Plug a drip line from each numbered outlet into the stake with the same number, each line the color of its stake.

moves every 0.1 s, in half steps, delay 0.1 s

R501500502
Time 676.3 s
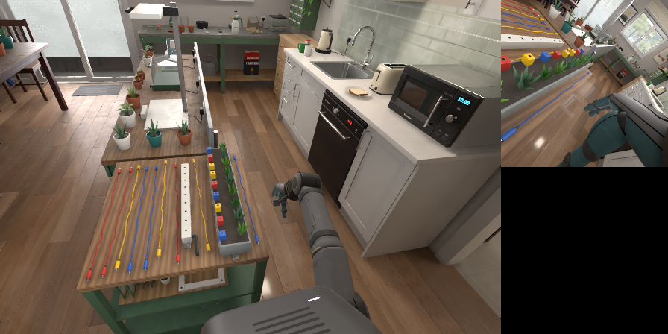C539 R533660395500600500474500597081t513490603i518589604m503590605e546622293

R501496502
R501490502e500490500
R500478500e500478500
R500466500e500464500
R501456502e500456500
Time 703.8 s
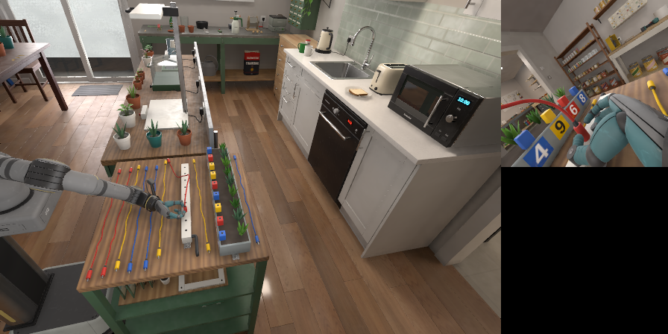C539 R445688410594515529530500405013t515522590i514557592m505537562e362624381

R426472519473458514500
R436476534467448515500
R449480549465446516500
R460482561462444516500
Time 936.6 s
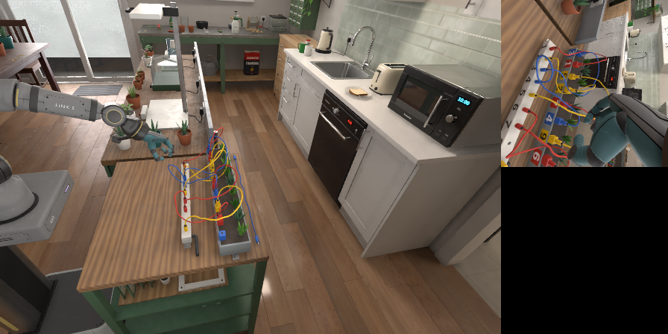C539 R435636418544580460552514585012t514522590i514557591m506536563e335570383

B498432499
B498429499
B498427499
B498426500
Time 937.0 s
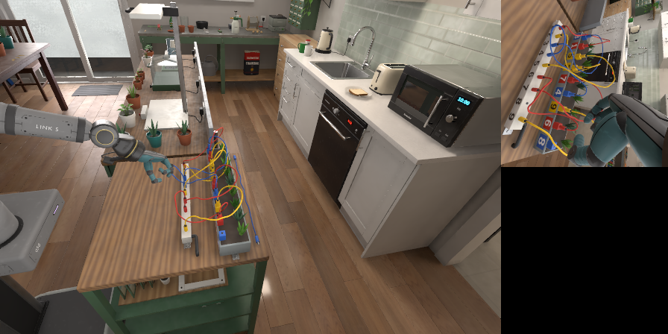C539 R441636390544580460552514584012t514522590i514557591m506536563e340570355

B498426500
B498426500
B498426499
B498427499
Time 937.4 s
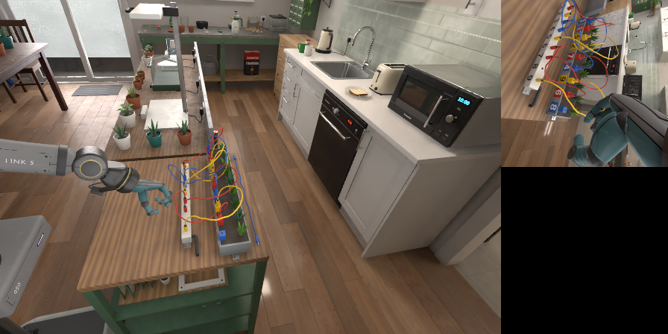C539 R447636359544581460552514584012t514522590i514557591m506536563e347570325

B498430500
B498433500
B498436499
B498440499
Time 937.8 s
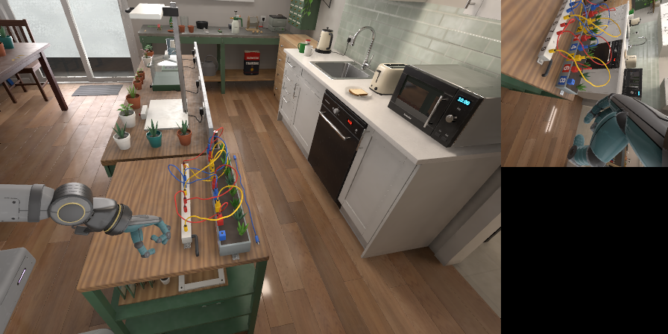C539 R454636329544581460552514584012t514522590i514557591m506536563e353570295

B498444500
B498450500
B499456500
B499462500
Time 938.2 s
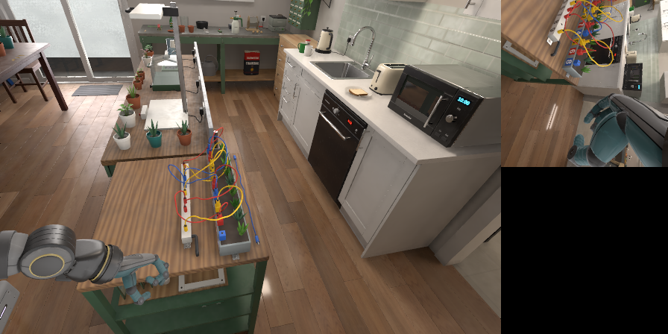C539 R458636305543581460552514584012t514522590i514557591m506536563e358570272

B499468500
B499475500
B500482500
B500490500
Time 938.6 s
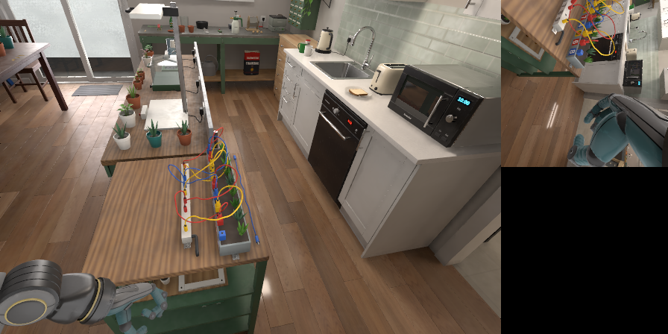C539 R461636292543581460552514584012t514522590i514557591m506536563e361570258

hold
B504500500
B511500500
B518499499
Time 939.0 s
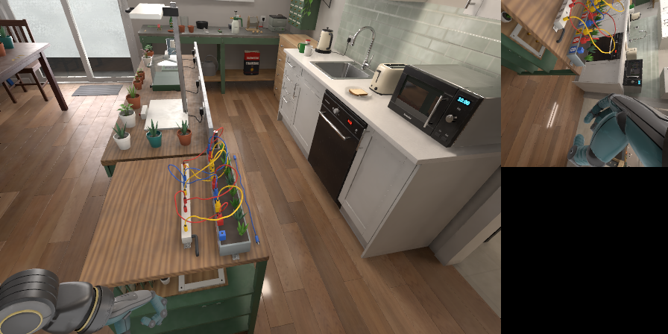C539 R462636290544580460552514584012t514522590i514557591m506536563e362570256

B525499499
B531499500
B537499500
B543499500
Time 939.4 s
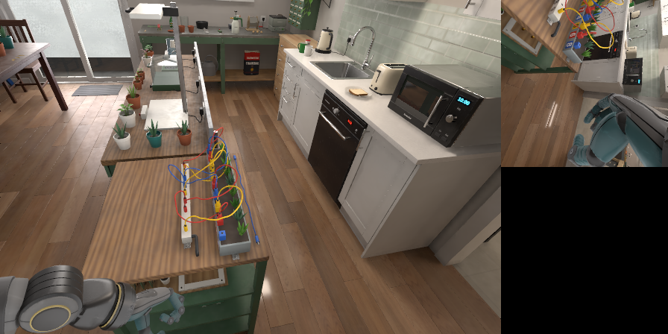C539 R472636291544580460552514584012t514522590i514557591m506536563e371570258

B549499500
B554498500
B558498500
B563498500
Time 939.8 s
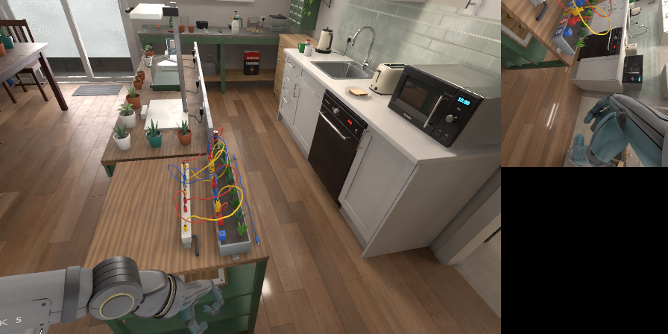C539 R491636296543580460552514584012t514522590i514557591m506536563e391570262

B566498499
B569498499
B572498500
B574498500
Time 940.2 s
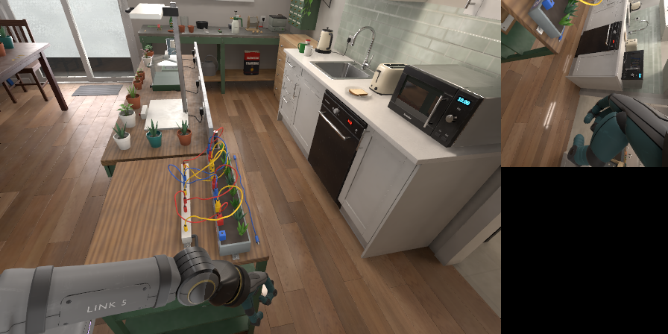C539 R518636301543581460552514584012t514522590i514557591m506536563e418570267

B575498500
B575498499
B575498500
B575498500
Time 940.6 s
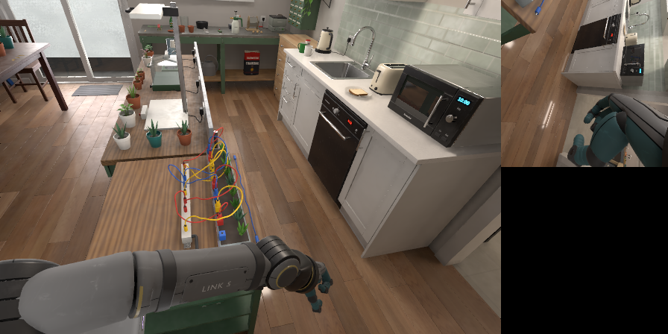C539 R549636307543581460552514584012t514522590i514557591m506536563e449570274

B574498500
B571498499
B568498499
B565498500
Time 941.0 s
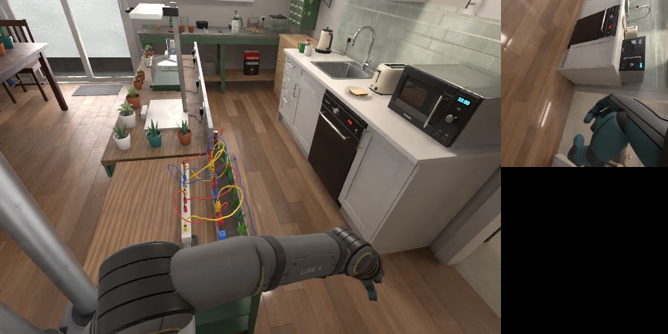C539 R580636313543581459552514584012t514522590i514557591m506536563e479570280

B562498500
B558499500
B553499500
B547499500
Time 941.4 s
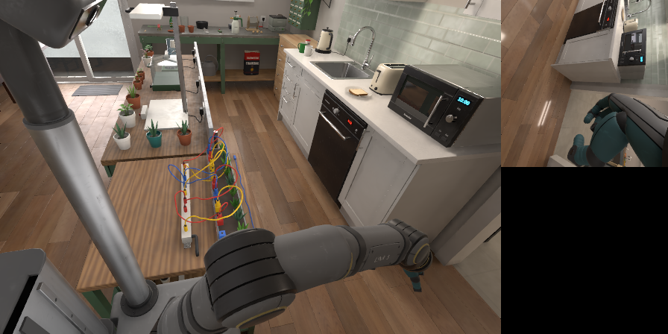C539 R606636318543581459552514584012t514522590i514557591m506536563e505570285

B542499500
B536499499
B530499499
B523499500
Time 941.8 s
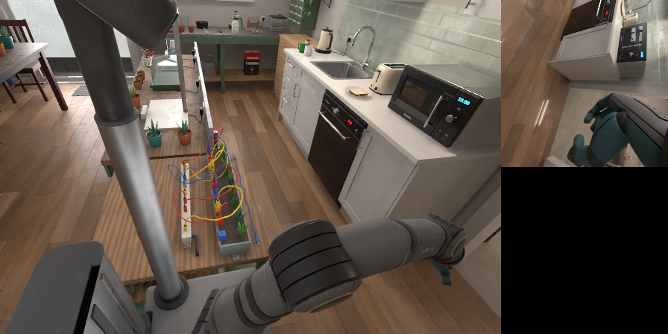C539 R624636322543581459552514584012t514522590i514557591m506536563e523570289

B516499500
B509500500
hold
hold
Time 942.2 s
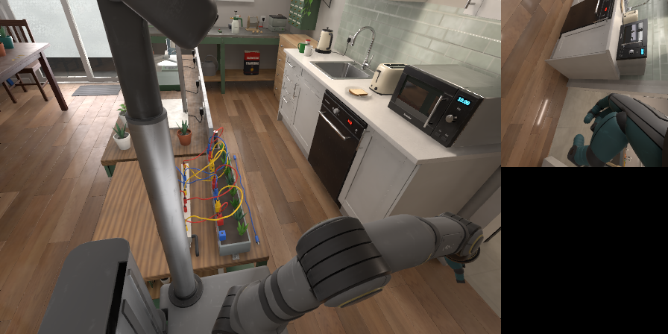C539 R631636323543581459553514584012t514522590i514557591m506536563e530570290

hold
hold
hold
R489496505497490507500t499495500i499505500
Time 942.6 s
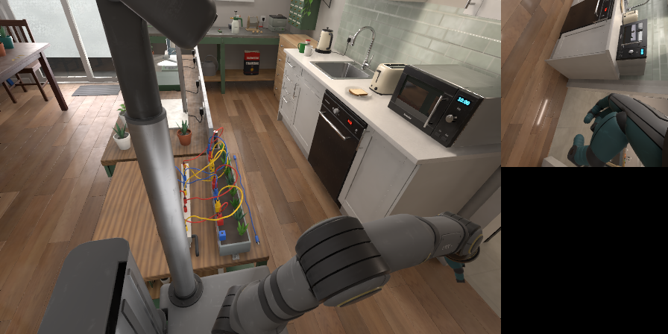C539 R631636324543581459553514584012t514522590i514557591m506536563e530570290

R474494515493476512500t499490501i499510500
R450498529491460518500t499487503i499515503
R432506542490450524500t499484509i499517510
R414516551488446528500t500484512i500517513
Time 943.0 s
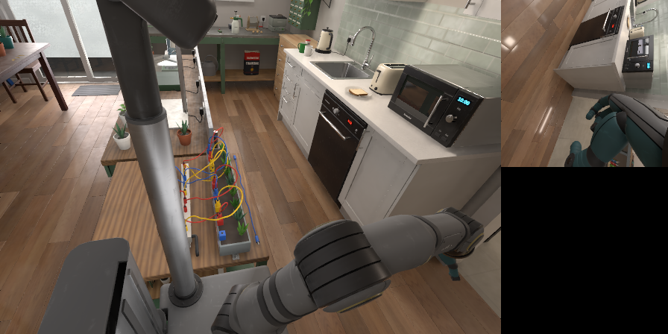C539 R625635327543582463537521590029t513511593i513569594m506536563e529570289

R406522557486442529500t502485510
R401528560486442529500t501490505
R397530563486442529500t499496501i500501500
R394534565487442531500t499499500
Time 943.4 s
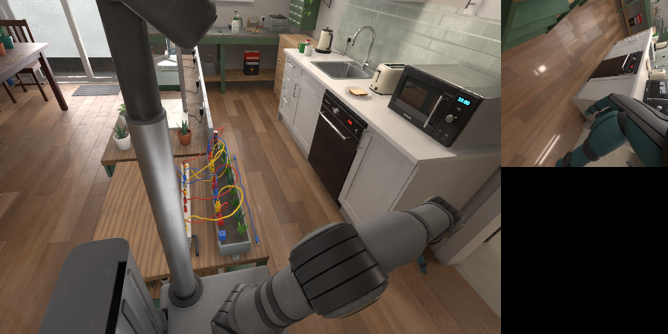C539 R608640337541586470500533595054t514493604i513584605m506536563e528569287

R391534567485442532500
R391536567485442532500i500501500
R391538567486442529500
R389540568486442529500
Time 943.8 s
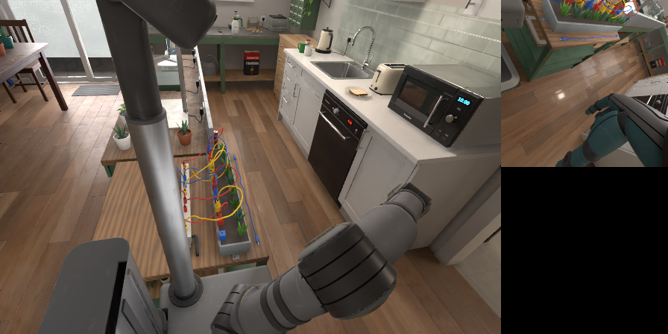C539 R589646349534591475461537584055t513493604i513586605m506536563e531570288

R389542568486444529500
R390542570486444529500
R392544569486444529500
R392544569486442529500
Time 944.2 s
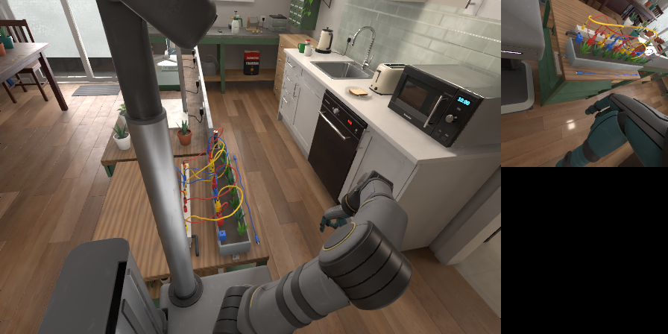C539 R569654362526594478429535561055t513493604i513586605m506536563e540575293

R390546570487442531500
R391546567486442529500
R392548566486444529500
R397548565486444529500
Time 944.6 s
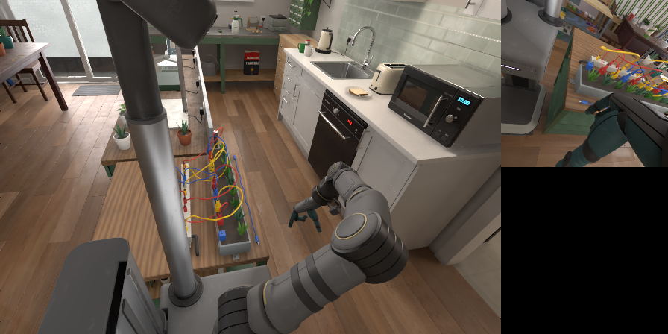C539 R549662374517596477407524529055t513493604i513586605m506536563e550585306

R400548563488444528500
R408546557488446528500
R420544550490450524500
R442540535492462520500
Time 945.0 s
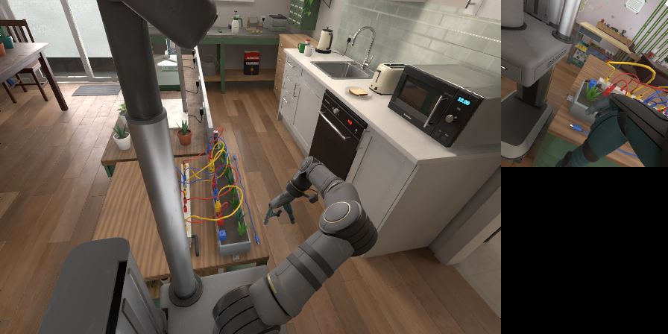C539 R531670385509596473400508494055t513493604i513586605m506536563e553599325

R460538523495474513500
R480544509
R491554504
R494560499
